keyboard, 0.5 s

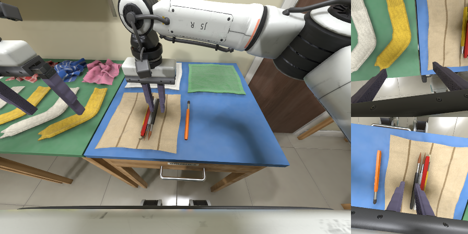R -64 311 288, 0 100 0, -100 0 8, 27. L -340 250 225, 0 100 0, 100 0 0, 128. Base. Head 0 52. Camera 1178, 0 78 62, 100 0 0

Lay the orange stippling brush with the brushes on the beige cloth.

R> d90 f13 s7 e2
